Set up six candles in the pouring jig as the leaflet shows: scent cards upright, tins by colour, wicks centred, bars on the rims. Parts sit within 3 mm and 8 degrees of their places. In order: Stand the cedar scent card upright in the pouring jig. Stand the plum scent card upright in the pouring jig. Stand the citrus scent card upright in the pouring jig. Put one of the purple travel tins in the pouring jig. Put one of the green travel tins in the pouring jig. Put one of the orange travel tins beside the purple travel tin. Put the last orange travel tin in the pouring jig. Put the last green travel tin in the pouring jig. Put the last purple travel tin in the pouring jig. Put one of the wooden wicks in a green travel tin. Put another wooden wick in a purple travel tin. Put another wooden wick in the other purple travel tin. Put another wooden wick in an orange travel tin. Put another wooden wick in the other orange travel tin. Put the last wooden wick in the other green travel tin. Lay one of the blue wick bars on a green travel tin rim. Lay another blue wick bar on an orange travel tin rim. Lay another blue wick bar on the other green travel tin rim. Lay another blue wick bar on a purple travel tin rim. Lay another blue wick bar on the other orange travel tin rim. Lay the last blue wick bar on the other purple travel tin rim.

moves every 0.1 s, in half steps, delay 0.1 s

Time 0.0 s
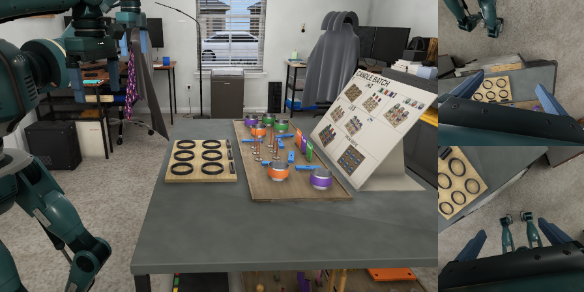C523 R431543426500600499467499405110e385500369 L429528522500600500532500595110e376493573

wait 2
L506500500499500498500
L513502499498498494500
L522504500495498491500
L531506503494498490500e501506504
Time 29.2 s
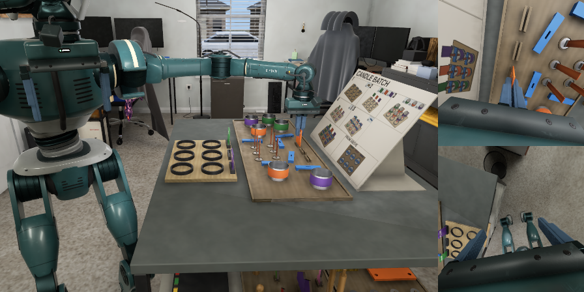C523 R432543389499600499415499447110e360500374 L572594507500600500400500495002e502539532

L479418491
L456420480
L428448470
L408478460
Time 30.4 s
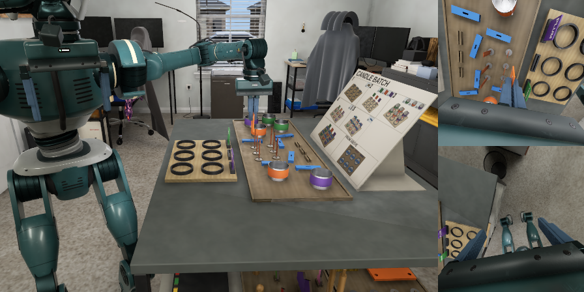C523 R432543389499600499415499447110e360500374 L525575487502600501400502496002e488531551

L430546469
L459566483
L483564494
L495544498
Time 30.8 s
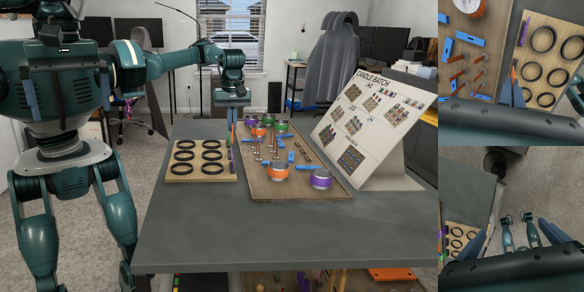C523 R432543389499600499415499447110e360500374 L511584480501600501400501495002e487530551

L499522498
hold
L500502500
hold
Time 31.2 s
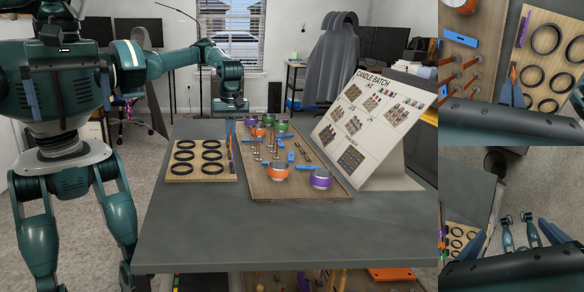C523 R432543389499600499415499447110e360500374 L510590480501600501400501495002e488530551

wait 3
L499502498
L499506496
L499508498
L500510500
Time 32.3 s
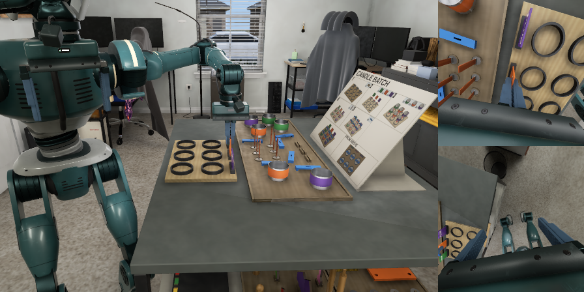C523 R432543389499600499415499447110e360500374 L510593480501600501400501495002e488530550

L500510500
L500510500
L500508500
L500506500
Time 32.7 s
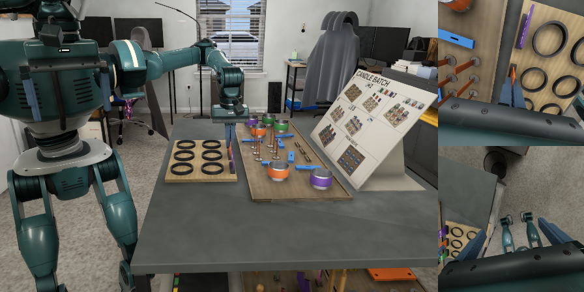C523 R432543389499600499415499447110e360500374 L510595480501600501400501495002e488530550

hold
hold
L500502500501500502511
hold
hold
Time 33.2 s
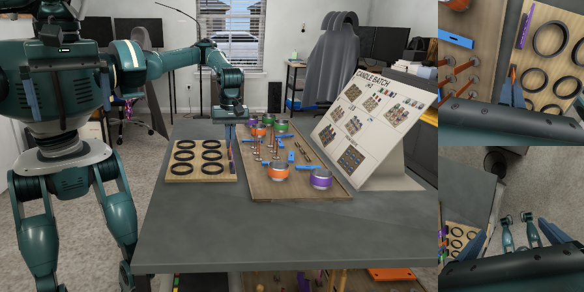C523 R432543389499600499415499447110e360500374 L510596480500600501400500495003e488530550

hold
L500498500
L500486500
L502470499
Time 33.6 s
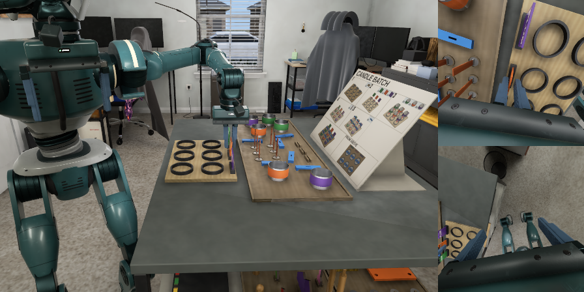C523 R432543389499600499415499447110e360500374 L510596480500600501400500495013e488530550

L509448501
L520434503500500500540e501510502
L552444508500500500540
L585462510500500500540
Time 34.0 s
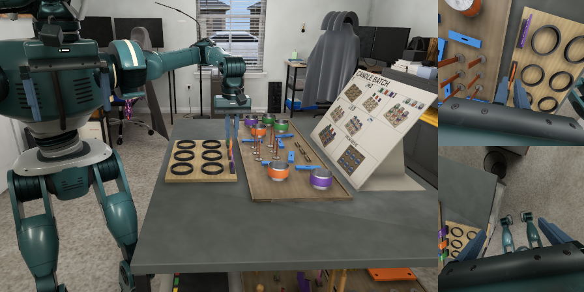C523 R432543389499600499415499447110e360500374 L512586480500600501400500495018e488530551

L603480512500500500540
L609490512500500500538
L610494513
L611496515501502497500
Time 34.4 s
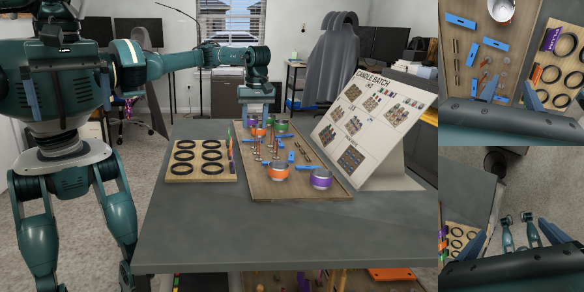C523 R432543389499600499415499447110e360499373 L529580482500600500400500495050e493532545

L610496513
L609494512
L605494511
L593494509
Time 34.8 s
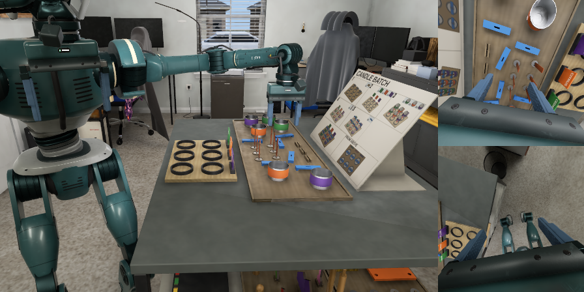C523 R432543389500600499415499447110e360499373 L555579485499600500400499496074e500536534

L572496509
L547498505
L525498503
hold
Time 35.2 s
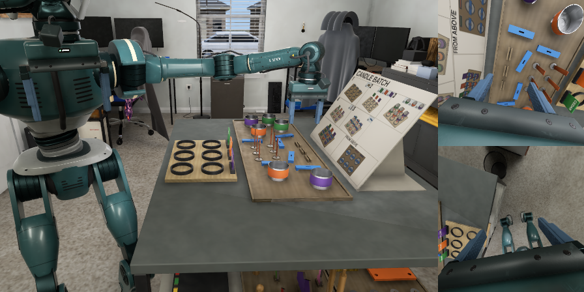C523 R432543389499600499415499447110e360499373 L570578487499600499400499496074e506539521

hold
hold
B500500499
B500498490
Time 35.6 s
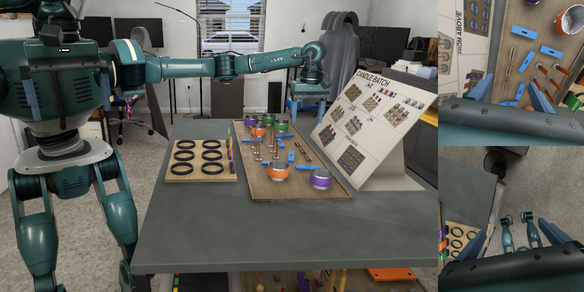C523 R432543389499600499415499447110e360499373 L571578487500600500400500496074e506539520

B501496473
B502494455
B503493443
B503493440
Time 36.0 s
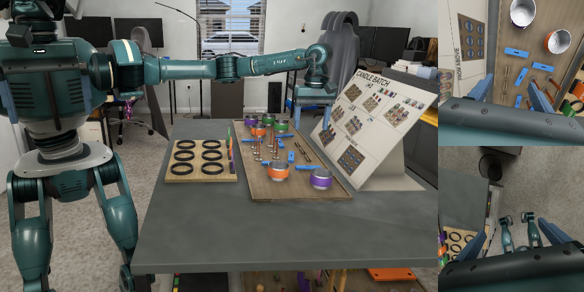C523 R422543383499600499411499455110e351499374 L570578468500600500400500505074e508539510

B503494445
B502495458
B501497476
hold
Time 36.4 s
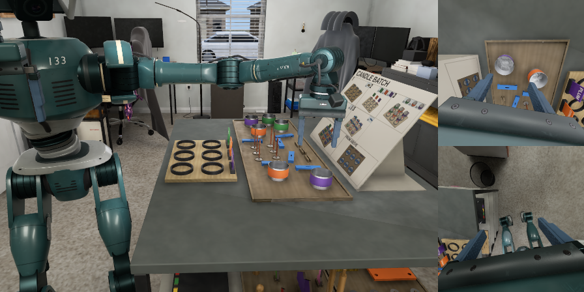C523 R406543375499600500405499469110e333499377 L565578437500600500402500520074e510539486

hold
hold
hold
hold
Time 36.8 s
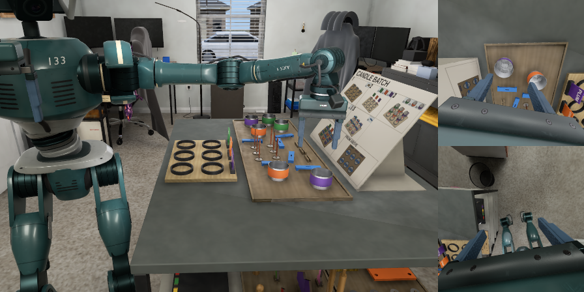C523 R406543375499600500405499469110e332499377 L565578437500600500402500520074e510539484

L511512500
L523526498
L526544496
L526554496
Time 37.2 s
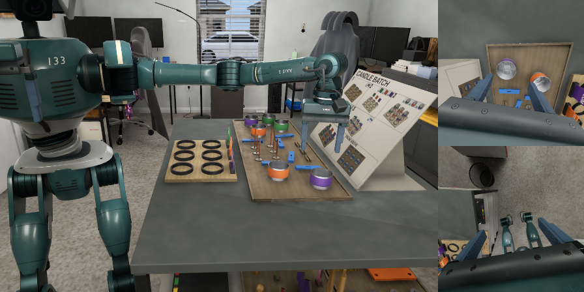C523 R406543375499600499405499469110e332499377 L568582436500600499402500520074e510540482

L517552500
L507540502
L502520499
hold
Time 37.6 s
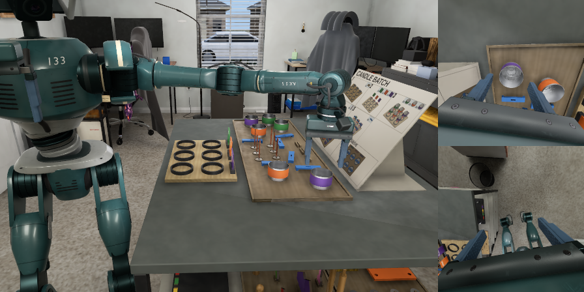C523 R406543375499600499405499469110e332499377 L571592436500600500402500520074e509542478

L500500500
hold
hold
hold
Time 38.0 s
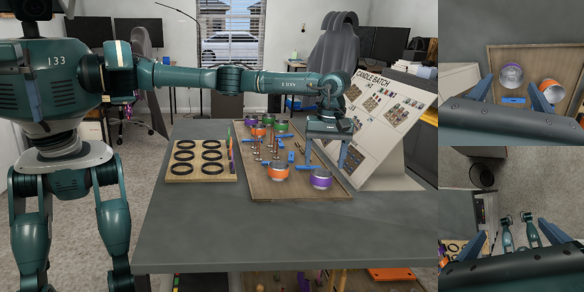C523 R406543375499600499405499469110e332499377 L571592436500600500402500520074e509543478

L498514501501500502500
L497528503
L497540503501500502500
L499544503
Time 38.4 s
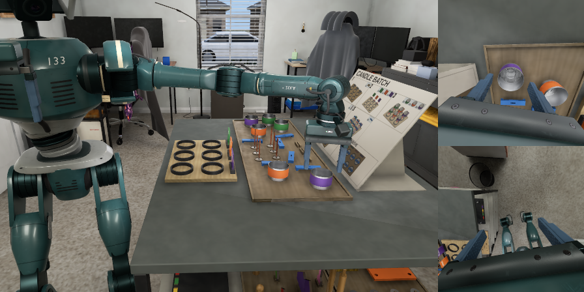C523 R406543375499600500405499469110e332499377 L571596436499600500402499520074e509544478

L500538500
L500526500
L500512500
hold
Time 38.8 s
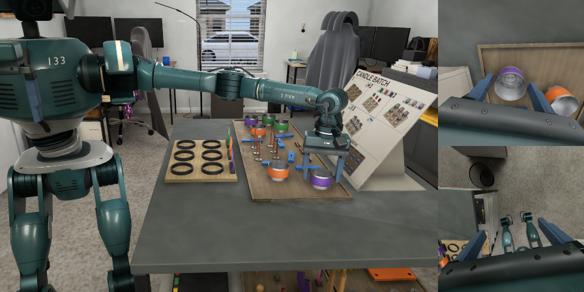C523 R406543375499600499405499469110e332499377 L571603437499600500402499520074e509546478

hold
L500500500500500500473
hold
hold
hold
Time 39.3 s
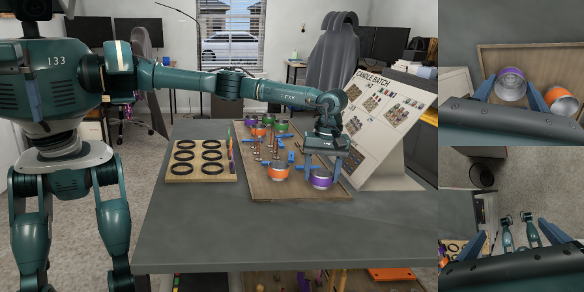C523 R406543375499600499405499469110e332499377 L571603437499600500402499520059e509546478

hold
hold
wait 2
L499488498
L494474496
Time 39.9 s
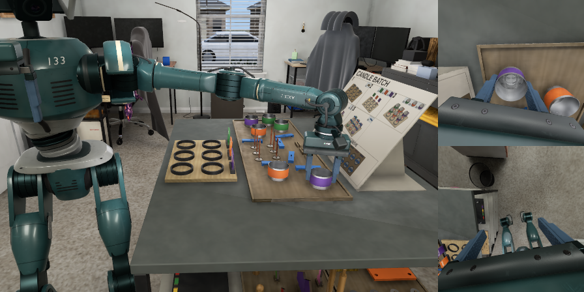C523 R406543375499600499405499469110e332499377 L571603437499600500402499520057e509546478

L479462489
L461458481
L438462468500504500500
L422468459500508500500
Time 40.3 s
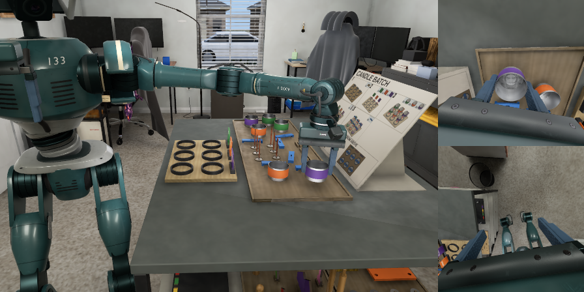C523 R406543375499600499405499469110e332499377 L565594433500600500402500520057e509544482

L412474455501510502500
L409474453499510503500
L409474453499510503500
L409472453500510500500
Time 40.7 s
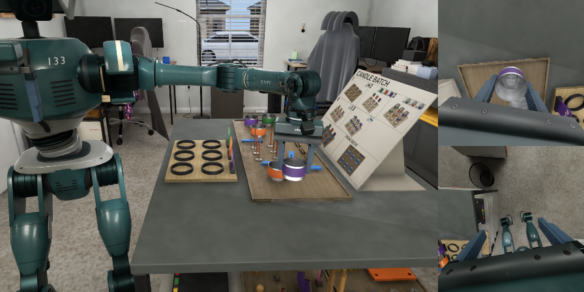C523 R406543375499600500405499469110e332499377 L546588424500600500404500528057e509542488

L409472452500510500500
L411474453498510501500
L411474453498510501500
L409474453500510500500
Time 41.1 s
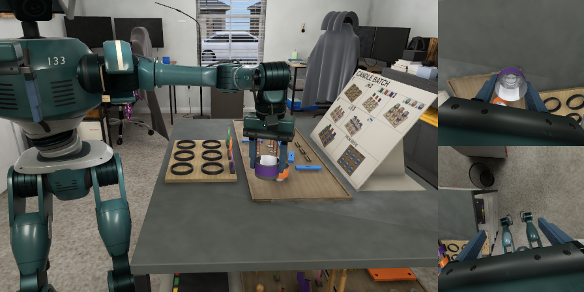C523 R406543375499600500405499469110e332499377 L527583414500600500406500535057e509542486

L411472453501510502500
L414474454501510502500e499504453
L417476457500510500500e498500449
L428478463500508500500
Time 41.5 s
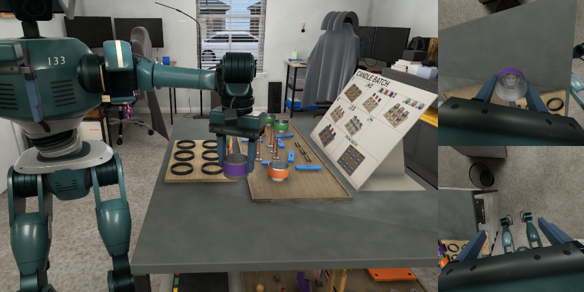C523 R406543375499600499405499469110e332499377 L508577404500600500409500541057e509544477

L447484473500506500500
L465490481500504500500
L483494489
hold
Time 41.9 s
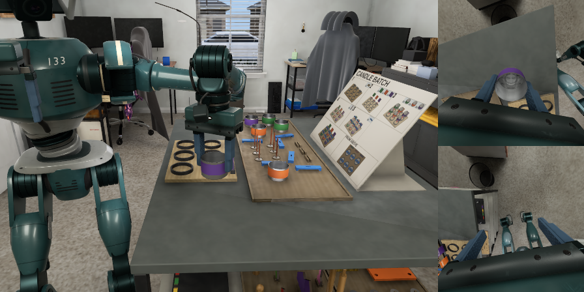C523 R406543375499600499405499469110e332499377 L498574399500600500411500545057e509544468

L500500500
hold
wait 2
B497501500
B488504500
